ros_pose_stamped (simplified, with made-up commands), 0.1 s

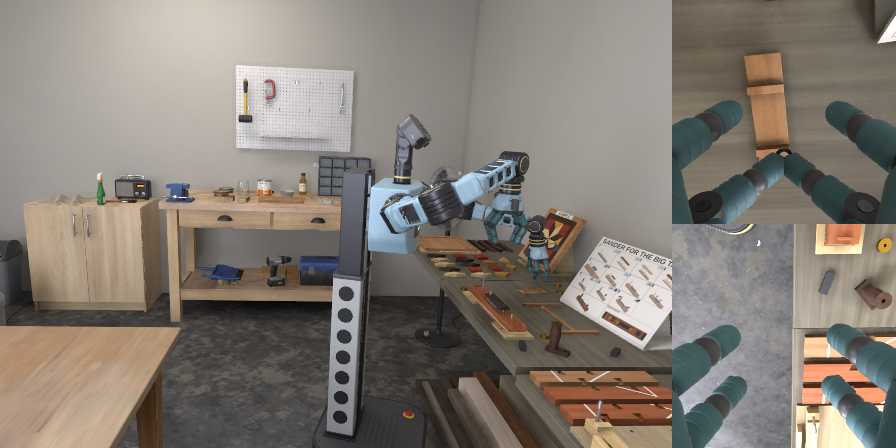R 390 -249 348, 0 0 -100, 95 30 0, 50, tips 19 -33 131, 19 33 131, -19 33 131, -19 -33 131. L 607 319 75, 15 5 -99, 25 -97 -1, 48, tips 19 32 131, 19 -32 131, -19 -6 129, -19 6 129. Base. Camera 215 -1669 660, -23 95 -21, 97 24 4
right_pose: {position: {x: 0.3901, y: -0.2485, z: 0.3478}, orientation: {x: 0.590, y: 0.807, z: 0.000, w: 0.001}}
right_gripper: {position: 0.0502}
right_thumb: {thumb_x: 0.0185, thumb_y: -0.0332, thumb_z: 0.1311}
right_index: {index_x: 0.0186, index_y: 0.0333, index_z: 0.1314}
right_middle: {middle_x: -0.0186, middle_y: 0.0327, middle_z: 0.1312}
right_ring: {ring_x: -0.0186, ring_y: -0.0327, ring_z: 0.1311}
left_pose: {position: {x: 0.6075, y: 0.3193, z: 0.0749}, orientation: {x: -0.989, y: -0.127, z: -0.076, w: 0.014}}
left_gripper: {position: 0.0478}
left_thumb: {thumb_x: 0.0185, thumb_y: 0.0321, thumb_z: 0.1308}
left_index: {index_x: 0.0186, index_y: -0.0320, index_z: 0.1308}
left_middle: {middle_x: -0.0186, middle_y: -0.0056, middle_z: 0.1287}
left_ring: {ring_x: -0.0186, ring_y: 0.0059, ring_z: 0.1286}
base: {forward: 0.0000, left: 0.0000, turn_left: 0.000}

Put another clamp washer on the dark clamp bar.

right_pose: {position: {x: 0.3901, y: -0.2487, z: 0.3477}, orientation: {x: 0.590, y: 0.808, z: 0.000, w: 0.001}}
right_gripper: {position: 0.0500}
right_thumb: {thumb_x: 0.0185, thumb_y: -0.0333, thumb_z: 0.1311}
right_index: {index_x: 0.0186, index_y: 0.0331, index_z: 0.1313}
right_middle: {middle_x: -0.0186, middle_y: 0.0329, middle_z: 0.1312}
right_ring: {ring_x: -0.0186, ring_y: -0.0329, ring_z: 0.1311}
left_pose: {position: {x: 0.5783, y: 0.2512, z: 0.0801}, orientation: {x: -0.997, y: -0.032, z: -0.076, w: 0.002}}
left_gripper: {position: 0.0482}
left_thumb: {thumb_x: 0.0185, thumb_y: 0.0321, thumb_z: 0.1306}
left_index: {index_x: 0.0186, index_y: -0.0322, index_z: 0.1308}
left_middle: {middle_x: -0.0186, middle_y: 0.0065, middle_z: 0.1225}
left_ring: {ring_x: -0.0186, ring_y: -0.0057, ring_z: 0.1225}
